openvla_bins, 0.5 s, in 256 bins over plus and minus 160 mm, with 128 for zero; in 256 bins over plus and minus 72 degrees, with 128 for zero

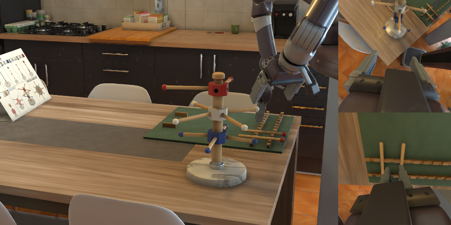R 359 20 2045, -13 95 29, 10 -28 96, 26. L 271 -45 1355, -22 59 78, 94 -10 34, 94. Base. Camera 1445, -1 -96 -29

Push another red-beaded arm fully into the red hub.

150 134 140 126 150 123 70 128 128 128 128 128 128 255 128 128 128
